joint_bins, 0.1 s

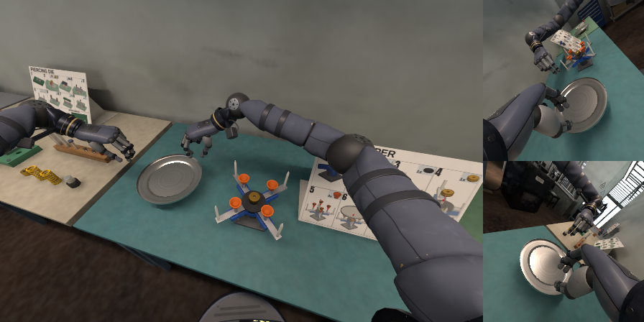R joints 80 10 -78 69 110 -56 -44, 561 129 181, -1 24 -97, -3 97 24, 22, tips 15 28 125, 24 65 125, 6 65 125, -10 40 66, -21 39 60. L joints 92 59 -100 58 146 -86 -94, 555 374 180, 0 -24 -97, -3 97 -24, 22, tips 15 -28 124, 23 -65 126, 6 -66 126, -10 -40 66, -21 -39 59. Torso joints 720. Base. Head -3 46. Camera 130 -4 583, 69 -4 -72, -5 -100 0

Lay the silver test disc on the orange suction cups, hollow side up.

125 128 122 126 131 134 122 59 128 128 128 128 128 128 128 128 128 128 128 128 128 128 128 121 127 128 126 129 132 122 60 128 128 128 128 128 128 128 128 128 128 128 128 128 128 128 128 128 128 128 128 128
